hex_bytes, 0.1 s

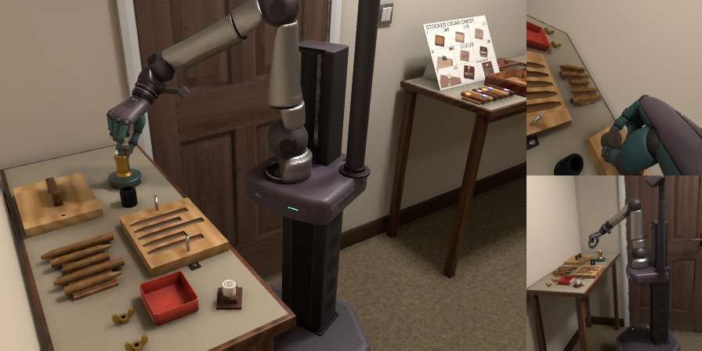R -355 511 1115, -24 96 -17, -40 -25 -88, 9, tips 15 30 124, 15 63 125, 6 45 63, -10 42 56, -22 41 51. Base. Camera 674, 0 47 88, 100 1 0

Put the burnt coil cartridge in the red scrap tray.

8D78C78317627F177BFFF800800800800800800800800800800800800800800800800800800
